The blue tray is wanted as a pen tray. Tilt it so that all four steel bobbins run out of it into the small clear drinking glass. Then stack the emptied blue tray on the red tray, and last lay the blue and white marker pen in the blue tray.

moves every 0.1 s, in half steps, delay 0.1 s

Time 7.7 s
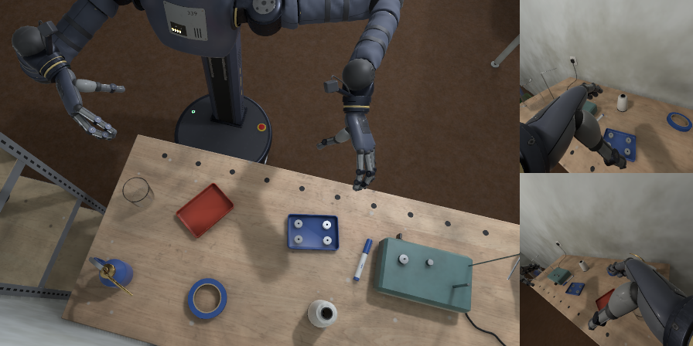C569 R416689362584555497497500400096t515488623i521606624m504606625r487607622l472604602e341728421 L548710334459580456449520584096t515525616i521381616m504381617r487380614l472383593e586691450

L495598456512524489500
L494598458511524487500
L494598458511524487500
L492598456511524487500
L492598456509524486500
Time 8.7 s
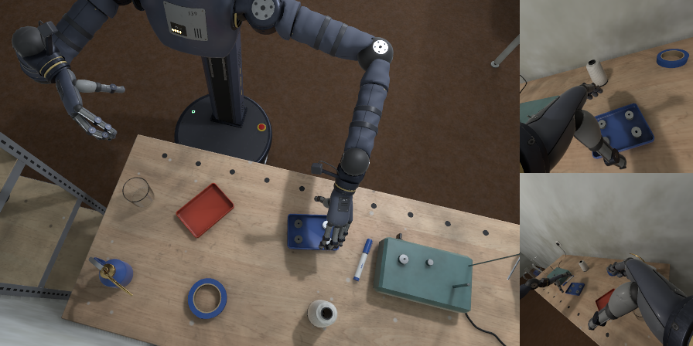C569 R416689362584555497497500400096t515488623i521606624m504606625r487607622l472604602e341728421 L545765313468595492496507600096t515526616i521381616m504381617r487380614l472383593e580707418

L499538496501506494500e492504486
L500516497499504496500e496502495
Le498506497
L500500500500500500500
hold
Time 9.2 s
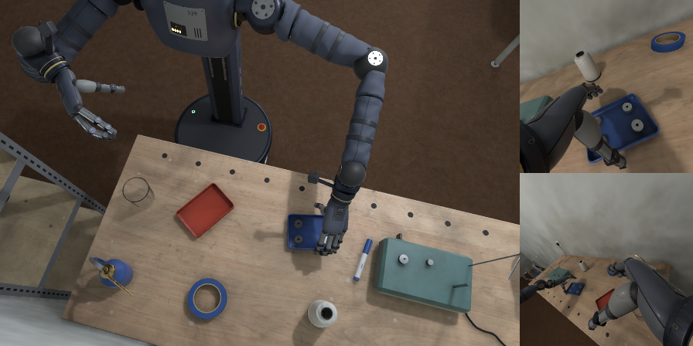C569 R416689362584555497497500400096t515488623i521606624m504606625r487607622l472604602e341728421 L545774312472596496503505600096t515526616i521381616m504381617r487380614l472383593e578710414

hold
L501504502
L500514503
L500528503
L500540500
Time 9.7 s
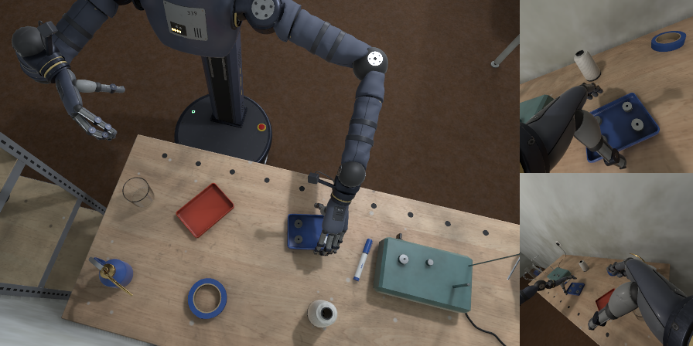C569 R416689362584555497497500400096t515488623i521606624m504606625r487607622l472604602e341728421 L545776312472596496503505600096t515526616i521381616m504381617r487380614l472383593e577711414

L500544500
L500540500
L500530500
L500518500
hold
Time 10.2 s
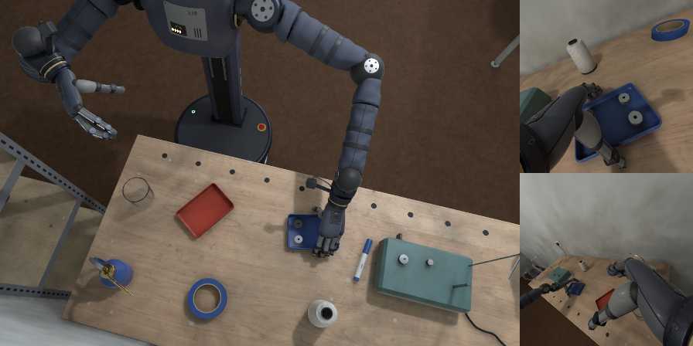C569 R416689362584555497497500400096t515488623i521606624m504606625r487607622l472604602e341728421 L545786312472596496503505600096t515526616i521381616m504381617r487380614l472383593e576714412

hold
Lt500499500i500501501r500502501l500501501
Lt500495502i500504503m500504503r500505503l500504503
L500496500i500503501m500500501l500504503
L500494500500498500500t500491504i500505502m500502501
Lt500487505i500506502m500503500
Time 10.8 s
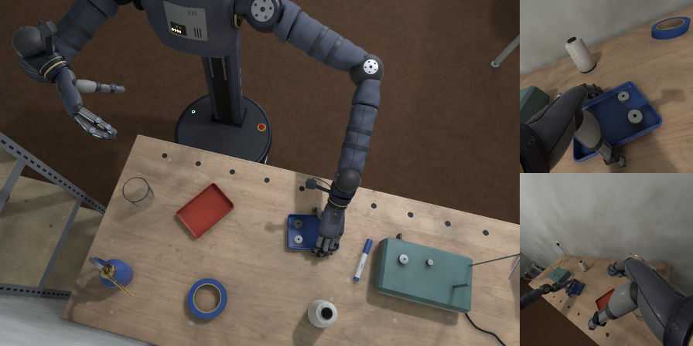C569 R416689362584555497497500400096t515488623i521606624m504606625r487607622l472604602e341728421 L545786312472596496503505600096t515523616i521384618m504383619r487384616l472387596e576715412

L501498502t500488505i500506503
Li500504502
L500502500t500492502i500503501m500501501
Lt499492502i500503501m500502501r500504502l500504503
Lr500504503
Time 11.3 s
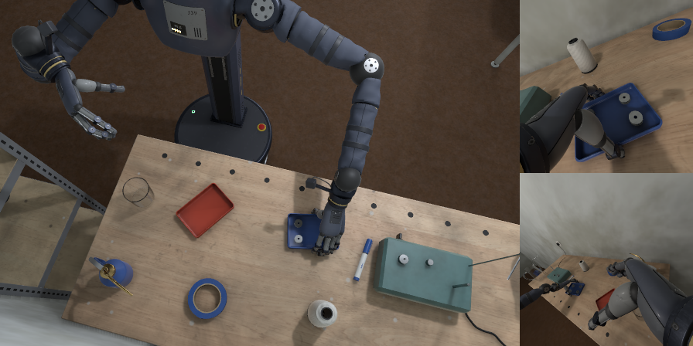C569 R416689362584555497497500400096t515488623i521606624m504606625r487607622l472604602e341728421 L546785312472596496502505600096t516514621i521390620m504385619r487384617l472388596e576714412

L500502500t499491502i500504502m500502501r500504503l500504503
L500496500m500502501r500503502l500502502
L500488500i500505502
L499476498i500507502m500502501r500502501
L500466500t500492502r500504501l500504502
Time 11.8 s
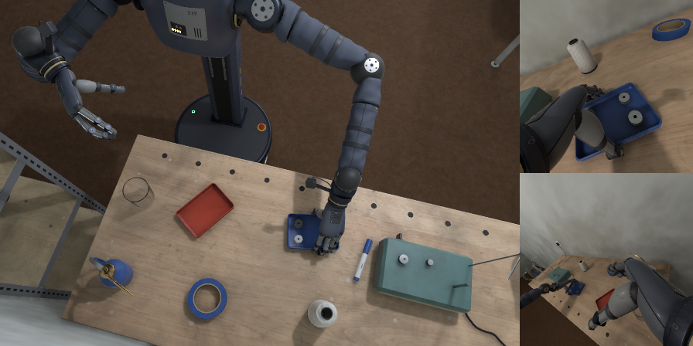C569 R416689362584555497497500400096t515488623i521606624m504606625r487607622l472604602e341728421 L546784312472596496502505600096t515512621i521390621m504388620r488389620l472391599e576714412

L500468500m500501501l500503502
L500478500i500507503m500501501
Lt499490502r500501500l501500500
L500498500m500501501l500501501
hold
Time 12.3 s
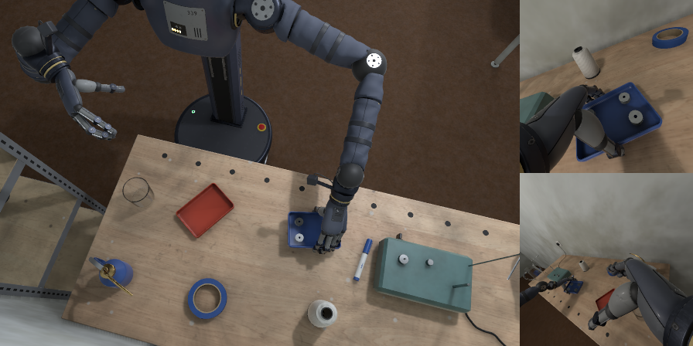C569 R416689362584555497497500400096t515488623i521606624m504606625r487607622l472604602e341728421 L545778312472596496502505600096t516511622i521390621m504389621r487390620l472393600e577712413

Lt499491502i500508503m500502501
L498498501l500502501
L491494502499504498500
L481488504496506495500
L460476507492512489500m500501500l500499499
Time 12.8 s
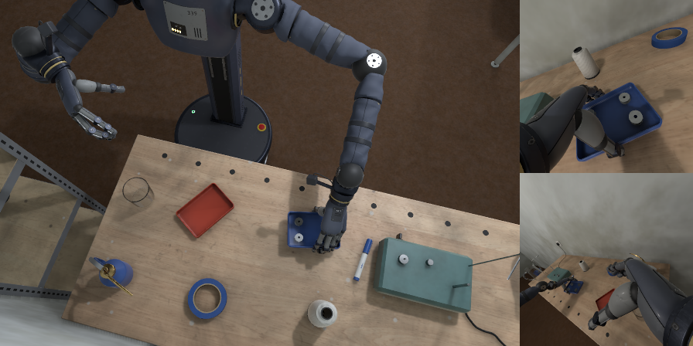C569 R416689362584555497497500400096t515488623i521606624m504606625r487607622l472604602e341728421 L545778312473596496503505600096t516512622i521390622m504390622r487390620l472393601e577712413

L440466509488518484500
L424458511487522482500
L415454513485524479500l500501501
L411452511483526477500
L410452509483526480500
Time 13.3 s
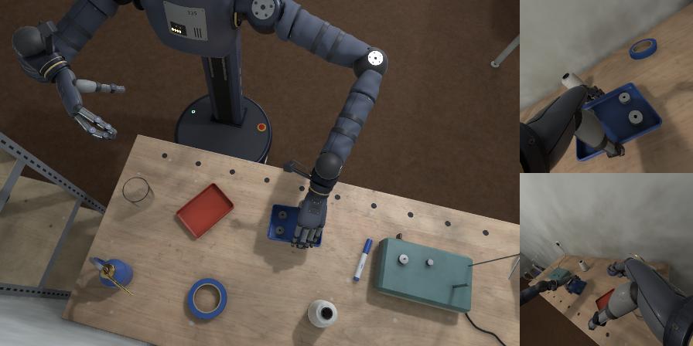C569 R416689362584555497497500400096t515488623i521606624m504606625r487607622l472604602e341728421 L529769315486598489521514597096t516511622i521390622m504389622r487390620l472392600e577710413

L407454509481526481500e487500475
L405454510480526483500
L404454508478526484500t498492501r501503501l500501501
L404456508478526484500
L404458508478526484500
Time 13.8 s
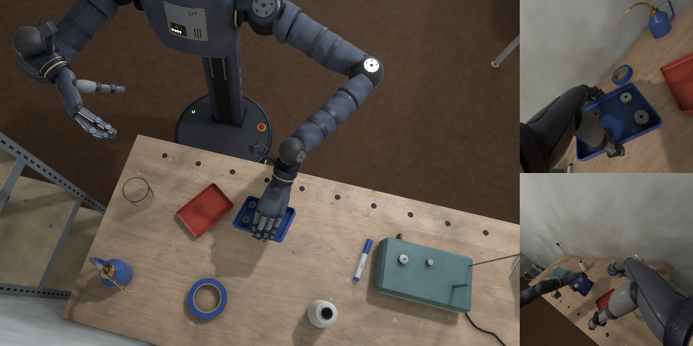C569 R416689362584555497497500400096t515488623i521606624m504606625r487607622l472604602e341728421 L504756316499596472547525584096t516511622i521390622m504389622r487390620l472393600e573711406

L403460509477526485500l500502502
L400460509476526488500
L397462508477526489500e455506451
L397468508478524487500r500504501l499500500
L395472510478522487500
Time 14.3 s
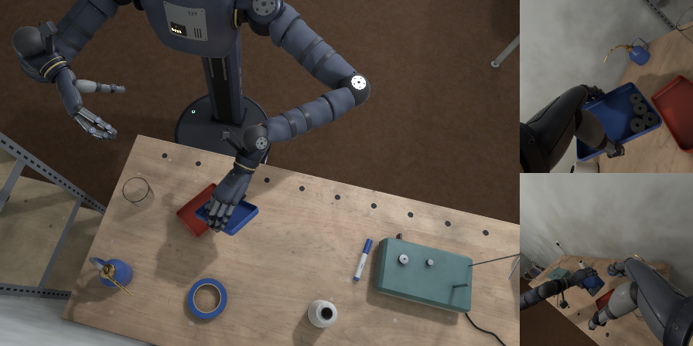C569 R416689362584555497497500400096t515488623i521606624m504606625r487607622l472604602e341728421 L477745317503588452570533564096t516511622i521390622m504389622r488390620l472394601e563715394

L394480511479518485500
L392484512479514485500
L391490513480510483500e411510446
L390492516480508480500e399502447
L389494517480504480500
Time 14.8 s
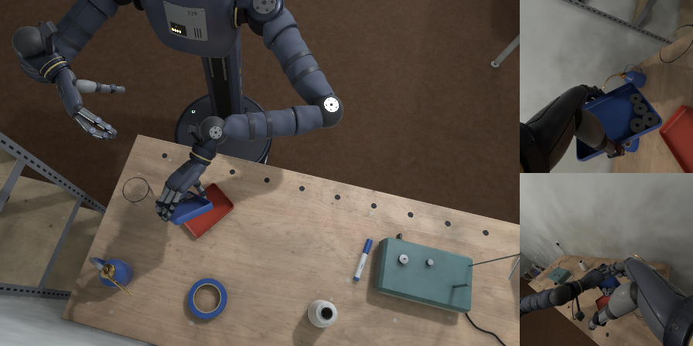C569 R416689362584555497497500400096t515488623i521606624m504606625r487607622l472604602e341728421 L448739319506576435583532545096t516511622i521390622m504389622r488390620l472393601e543718380

L391498518482502479500
L397500518482500479500
L406502517481500477500e389492480
L421506518481500477500e405490488
L440508519477502479500
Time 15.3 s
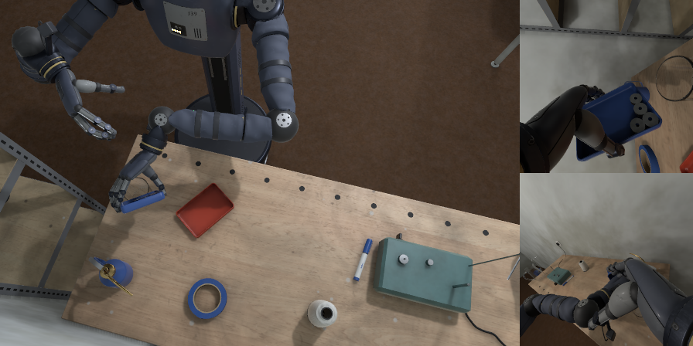C569 R416689362584555497497500400096t515488623i521606624m504606625r487607622l472604602e341728421 L420739323520560423590521539096t516511622i521390622m504389622r488390620l472393601e513718370

L460508520477504482500
L477504517481506487500
L489502513487504492500
L494500509489504495500
Lt497493501i500507502l501501500
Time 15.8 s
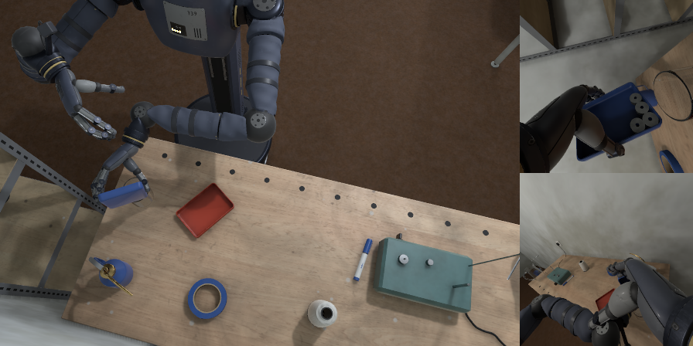C569 R416689362584555497497500400096t515488623i521606624m504606625r487607622l472604602e341728421 L410739327525542413593514534096t516511622i521390622m504389622r488390620l472393601e500718370

hold
hold
L501502504497500500500
L499504508493500498500
L495506516485500493500
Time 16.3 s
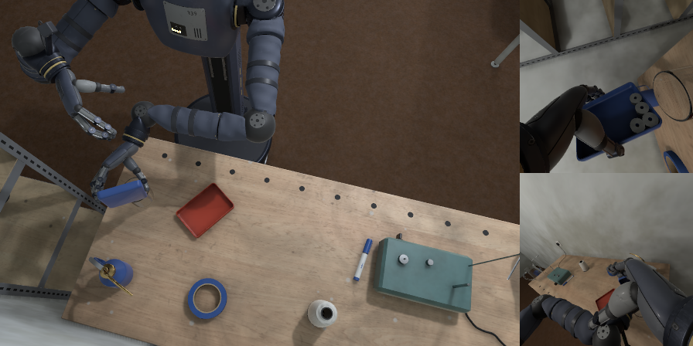C569 R416689362584555497497500400096t515488623i521606624m504606625r487607622l472604602e341728421 L409739328525539411594514532096t516511622i521390621m504390622r488390620l473394600e500719370

L494508522479498491500
L493508528476498491500
L492508526473500490500
L494506522475500489500e478504504
L494504519479500491500e480498503
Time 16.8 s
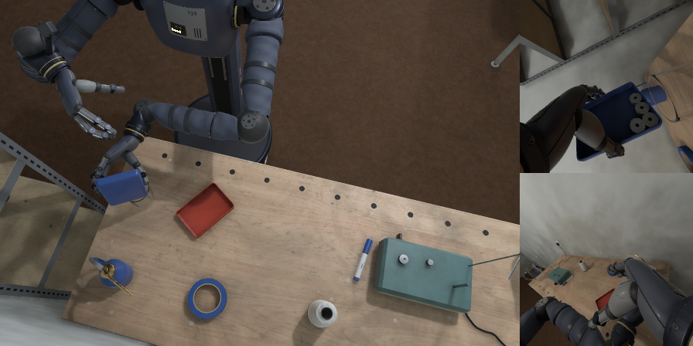C569 R416689362584555497497500400096t515488623i521606624m504606625r487607622l472604602e341728421 L408741333527519406595513530096t516511622i521390621m504390622r488390620l473394600e495721371

L495504516481500494500r500504502l499500500
L493504515484500495500
L497504512485500493500
L495504511486500495500r501507502
L495506511486500495500
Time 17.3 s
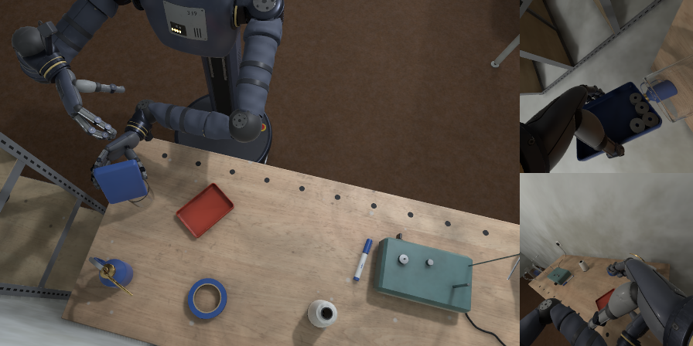C569 R416689362584555497497500400096t515488623i521606624m504606625r487607622l472604602e341728421 L406741337528500404595511528096t515511622i521390621m504390622r487390620l472394600e491722372

L497506512486500495500
L498504511486500495500
L495504511485500493500
L495506511485500493500
L497506510488500494500
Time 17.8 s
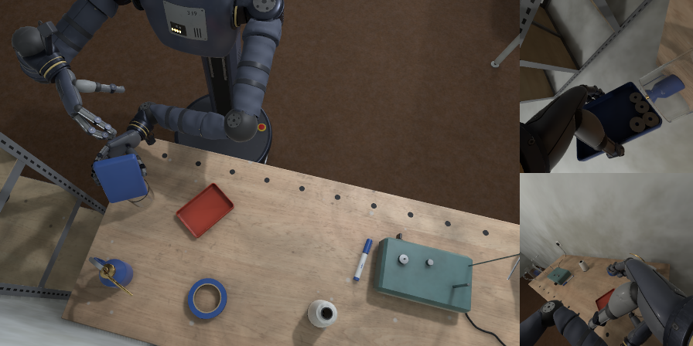C569 R416689362584555497497500400096t515488623i521606624m504606625r487607622l472604602e341728421 L405742340528486405596510526096t516511622i521390621m504390622r488391620l472394600e488724373

L499504506492498496500t499494501r500506502
L498502504494500499500
L500502503
L501500502500500500500
hold
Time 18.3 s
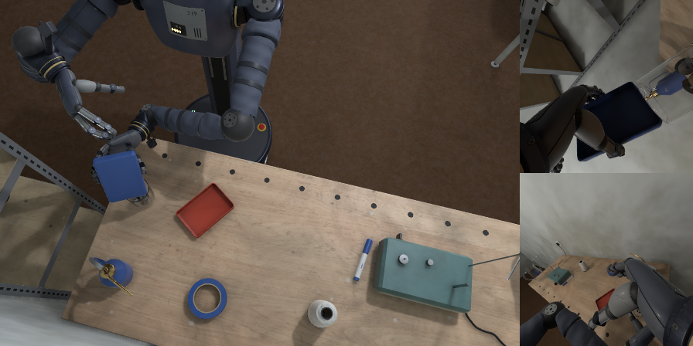C569 R416689362584555497497500400096t515488623i521606624m504606625r487607622l472604602e341728421 L404743342527479406596509526096t516512622i521390621m504390622r488391621l472394600e486725373

hold
hold
hold
L500494497504498502500
L502488493508498504500t497493501i500506502
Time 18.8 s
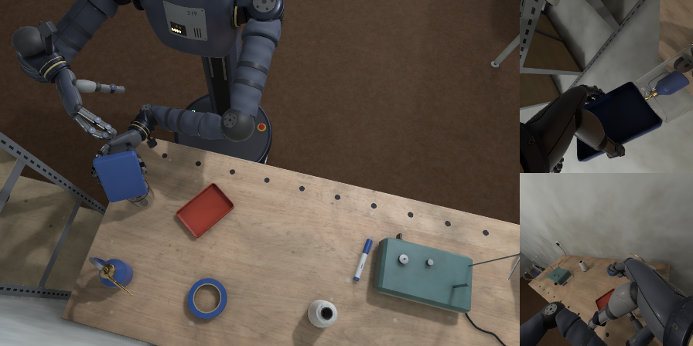C569 R416689362584555497497500400096t515488623i521606624m504606625r487607622l472604602e341728421 L405743342527479406596509526096t516512622i521390621m504390622r487391621l472394600e486725373

L506482488515496507500e505486494
L511476485521492509500
L515474479528490512500
L518478474532488514500
L524486472533488515500
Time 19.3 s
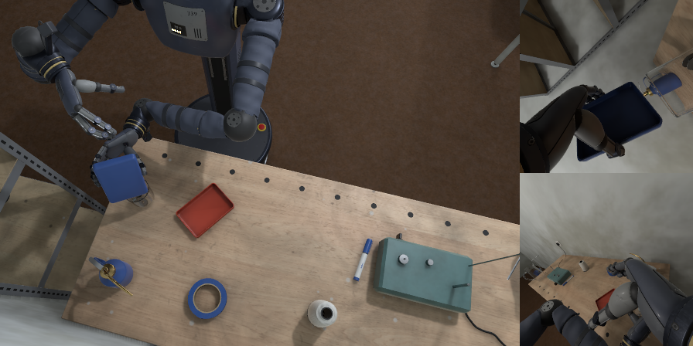C569 R416689362584555497497500400096t515488623i521606624m504606625r487607622l472604602e341728421 L407739338534497406594511533096t516512622i521390621m504390622r487391621l472394600e488722372

L532490472533488518500
L538492474531488519500
L542492476531488519500e538496494
L546494479530488518500e538492494
L547494480529486519500
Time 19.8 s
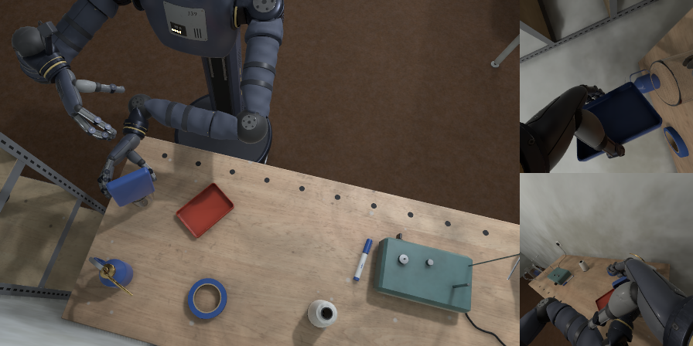C569 R416689362584555497497500400096t515488623i521606624m504606625r487607622l472604602e341728421 L416737331542531415587514547096t516512622i521390621m504390622r487391621l472394600e496722371

L547496483530484520500
L545498484528484522500
L545502487527484520500
L546504489525484521500
L545504490527482523500
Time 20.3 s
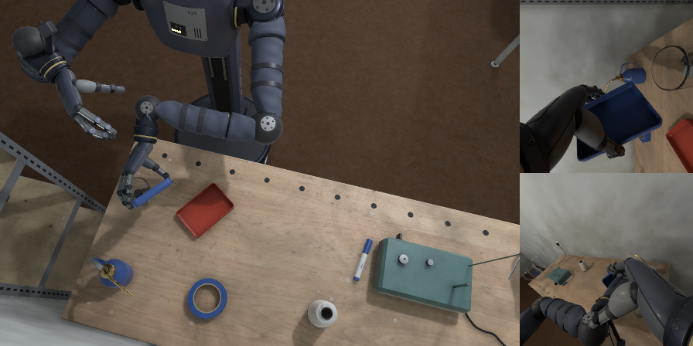C569 R416689362584555497497500400096t515488623i521606624m504606625r487607622l472604602e341728421 L429738327543561433577514563096t516512622i521390621m504390622r487391621l472394600e506723371

L542506494525482524500
L541508495525484524500
L539510496523484525500
L538510497522482526500
L537514500521480525500e533514511
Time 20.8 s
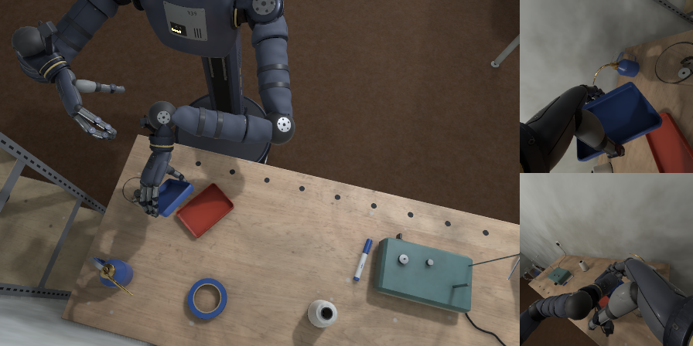C569 R416689362584555497497500400096t515488623i521606624m504606625r487607622l472604602e341728421 L440741326535583457562514577096t516512622i521390621m504390622r487391621l472394600e515728373

L534516500521480525500e530512510
L533516501518478524500
L531516502515476524500
L527514503512474523500
L524516505511472522500
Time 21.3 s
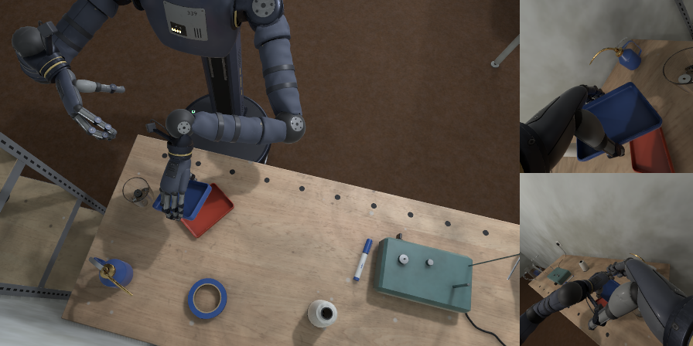C569 R416689362584555497497500400096t515488623i521606624m504606625r487607622l472604602e341728421 L449746327520595478542512590096t516512622i521390621m504390622r487391621l472394600e523732376

L521516505510470520500
L518516504507468520500
L516518505506466518500t497494501m500502501
L515518507503466518500
L514520505503466518500
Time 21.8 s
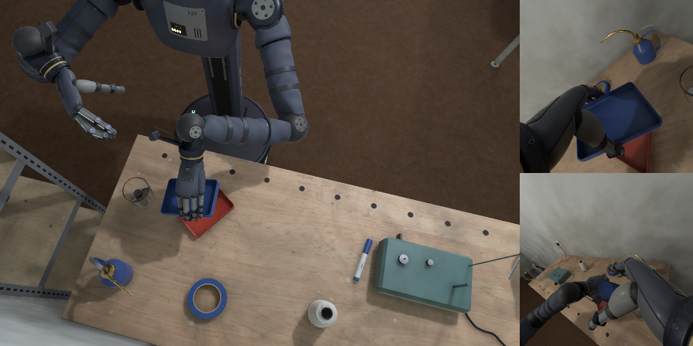C569 R416689362584555497497500400096t515488623i521606624m504606625r487607622l472604602e341728421 L454750329505599490512509599096t516512622i521390621m504390622r487391621l472394600e525739380

L511524505502466516500t497493501r501506502
L511526505501466514500
L510526503499466513500t498493501
L510528503498464514500r500507502e495522514
L510530503498464514500
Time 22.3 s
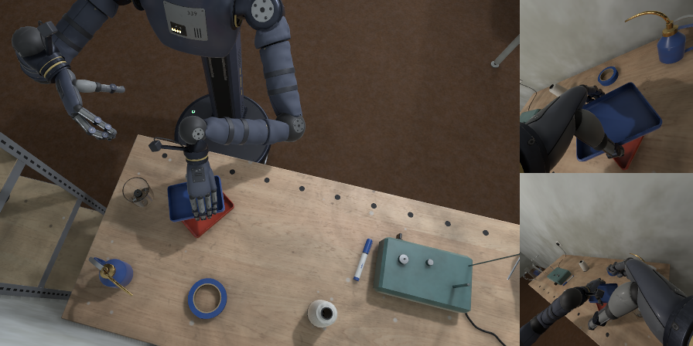C569 R416689362584555497497500400096t515488623i521606624m504606625r487607622l472604602e341728421 L457757330493599490479508597096t515512622i521390621m504390623r488391621l472394600e524746384

L507528502497464512500
L507528502497464512500
L508528501495466511500
L506524501495468511500
L506520501494472509500
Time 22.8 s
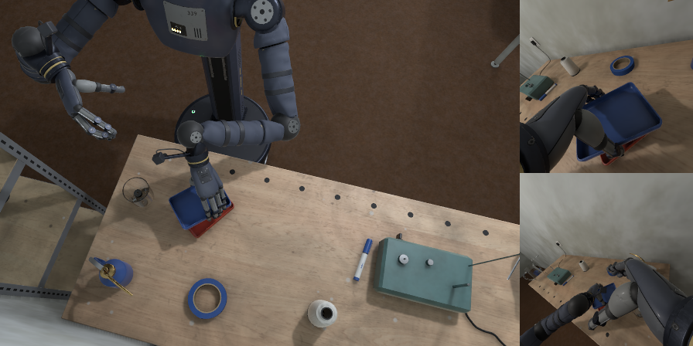C569 R416689362584555497497500400096t515488623i521606624m504606625r487607622l472604602e341728421 L459766330484597482444506583096t515512622i521390621m504390623r487391621l472394600e520754389

L504514499496480505500
L503508500498488504500
L500502500
hold
L500500500
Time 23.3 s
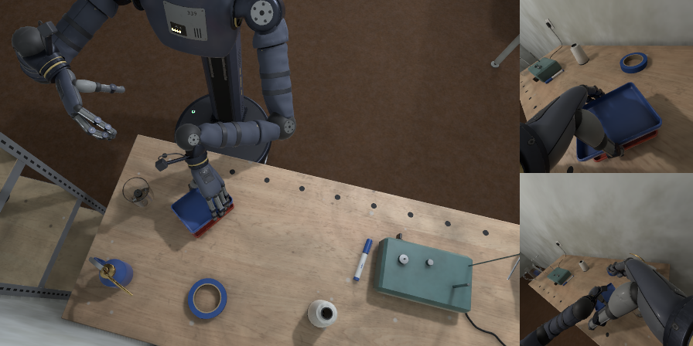C569 R416689362584555497497500400096t515488623i521606624m504606625r487607622l472604602e341728421 L459768330482596478433505574096t515512622i521390621m504390623r487391621l472394600e518756390

hold
Lt499493501
L500506500
L500516500
L500528500e508506507
L502538499e509508508
L502540499e507510512
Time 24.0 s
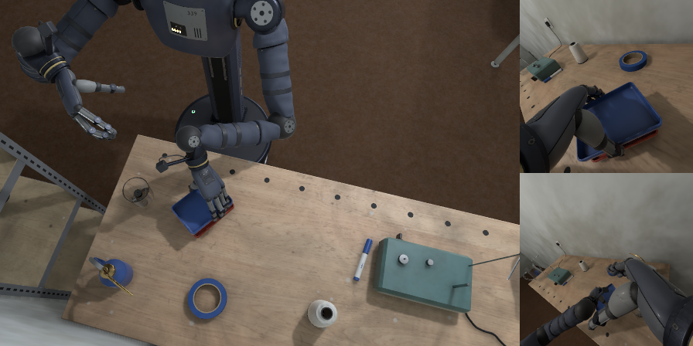C569 R416689362584555497497500400096t515488623i521606624m504606625r487607622l472604602e341728421 L459772330483596478433505574096t516512622i521390621m504390623r487391621l472394600e519757391

L500536500e504510512
L501526502
L501514502
hold
hold
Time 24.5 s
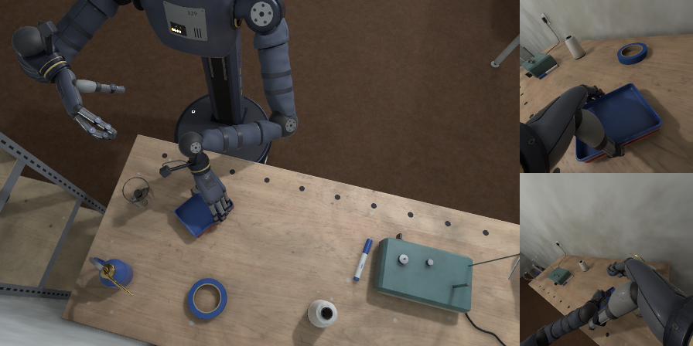C569 R416689362584555497497500400096t515488623i521606624m504606625r487607622l472604602e341728421 L459780330483596478433505574096t516512622i521390621m504390623r487391621l472393600e520759394

L500502500t499495501i500504501m500501500r501505502l500501501
Lt500498500i500501500r500502501l500500501
Lt500501500i500499500m500499500r500499500l500499499
Lt500502499i500498499m500498499r500498499l500498499
Lt500503498i500497498m500496498r500497498l501500500
Lt500503498i500497498r500497498l500497498
Lt500503498r500496497l500496497
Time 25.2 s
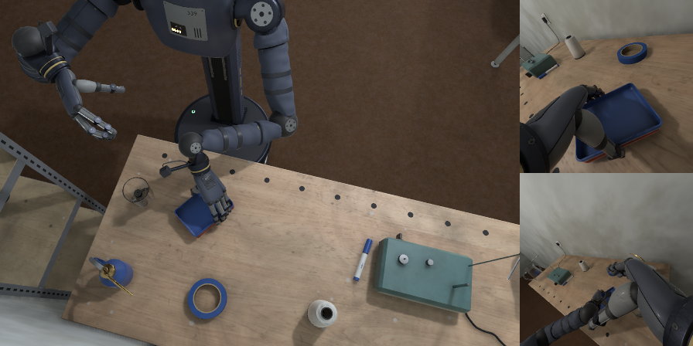C569 R416689362584555497497500400096t515488623i521606624m504606625r487607622l472604602e341728421 L459780330483596478433505574096t516514621i521388620m504388622r488389620l472391599e520759394

Lt500502499i500499500m500499499
L500498500t499503499m500499499r500497497
L500488500t499504499
L500474500i500499500m500499500r500499499
L500450500i500499499m500499500
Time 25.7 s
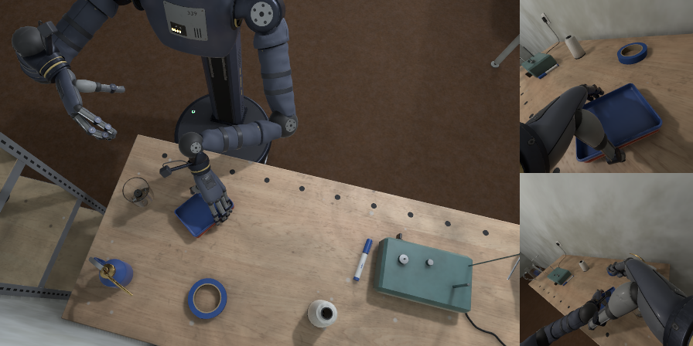C569 R416689362584555497497500400096t515488623i521606624m504606625r487607622l472604602e341728421 L459779330483596478433505574096t515519619i521386619m504385620r487384616l472387596e520759394

L500432500
L498434501t500501500
L500446500e491476477
L497450500e499466471
L497452500e533418446
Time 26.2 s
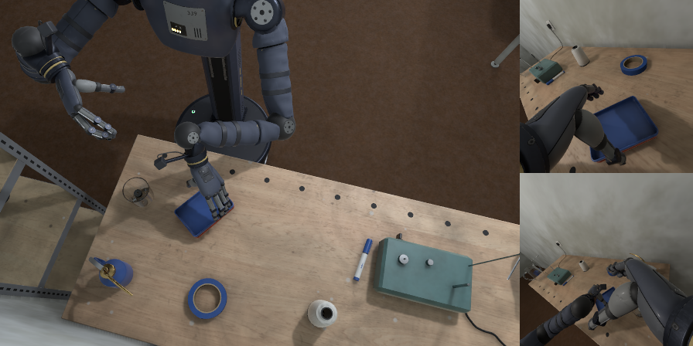C569 R416689362584555497497500400096t515488623i521606624m504606625r487607622l472604602e341728421 L459764330482596478433505574096t515522618i521385618m504384620r487384616l472387596e518754389

L502458499e541406445
L507464500e528426464
L501478502e511460482
Le502484493
L500500500
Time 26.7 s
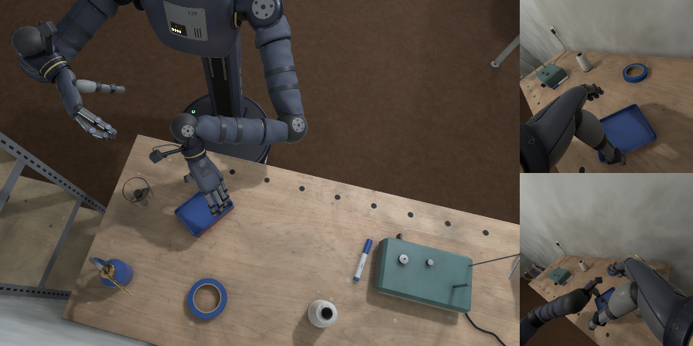C569 R416689362584555497497500400096t515488623i521606624m504606625r487607622l472604602e341728421 L459754330483596478433505574096t515522618i521385618m504384620r487384616l472387596e524736379

hold
hold
Lt500499500i499501501m500505501r500501501
Lt500497502i497504503m500528500r500520504l500505503
Lt500493504i496507505m501561481r500554495l502536511
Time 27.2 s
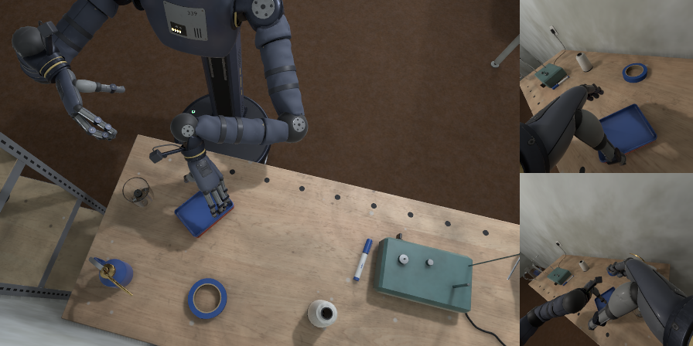C569 R416689362584555497497500400096t515488623i521606624m504606625r487607622l472604602e341728421 L459754330482596478433505574096t515522618i521385618m504385620r487384616l472387596e524736378

Lt500490505i495509504m502562459r502570466l506566494
Lt500493503m502540458r503552449l506565466
Lm501513476r502522461l504537455
Lm501502493
Lm500501496l501500491
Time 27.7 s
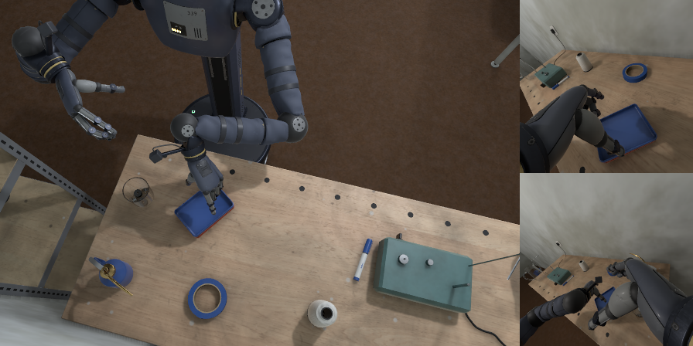C569 R416689362584555497497500400096t515488623i521606624m504606625r487607622l472604602e341728421 L459754330483596478433505574072t515512623i515394623m506456579r490460573l478462572e524736378

Lr500499496l501500498
Ll501500498
hold
Lr500501498
Ll500499499
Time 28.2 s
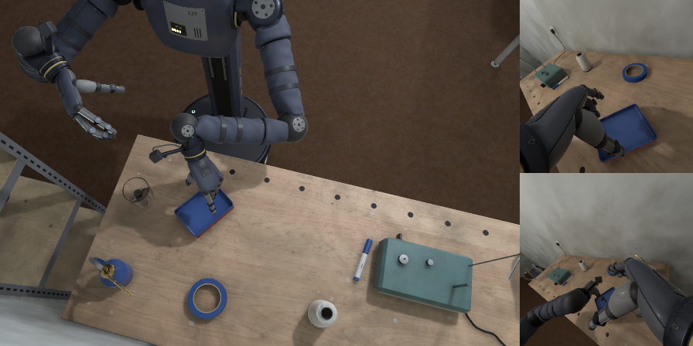C569 R416689362584555497497500400096t515488623i521606624m504606625r487607622l472604602e341728421 L459754330482596478433505574072t515512623i515394623m506457575r490460566l479462560e524736378

hold
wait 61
L510500497500498500500t500487501i500515502
L527500493500496500500t500483501i500519502
L551502485498492501500t500484501i500516501
L573504478498490504500t500496500i500503500
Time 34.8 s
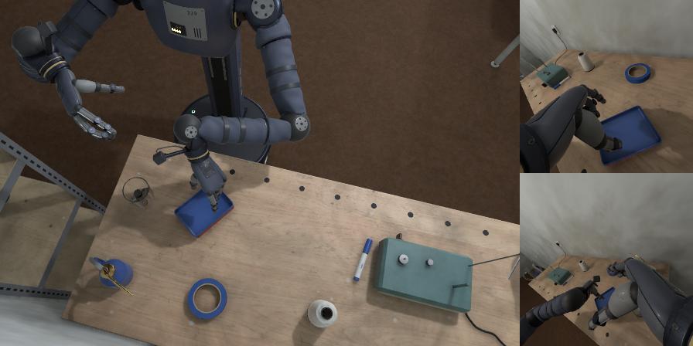C569 R416689362584555497497500400096t515488623i521606624m504606625r487607622l472604602e341728421 L463754329483596477432505573050t515499624i515410625m506457575r490460566l479461560e526736379

L592506473496488505500t500491500i500508500m500500498r500499499l500500499e572492527
L602506470496486505500t500496500i500503500m500500499r500499500l501500500e577488530
L606508469497486502500t500491500i500509500m500500498r500500499l500500499e575488534
L606508469497486502500t500501500i500498500m500500501r500500501l500500501e570488538
L606508469495484504500e567486540
